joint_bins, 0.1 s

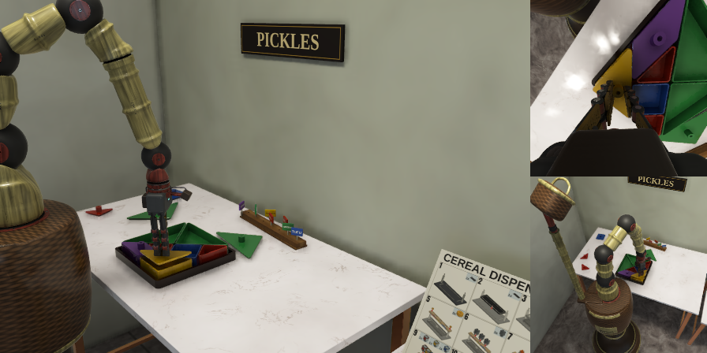R joints 36 5 49 110 0 17 -155, 341 -224 98, -1 0 -100, 87 49 -1, 20. Torso joints 329. Base. Camera -626 -1242 757, 79 53 -31, 56 -83 -1

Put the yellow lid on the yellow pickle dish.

128 129 129 128 128 127 128 1 128 128 128 128
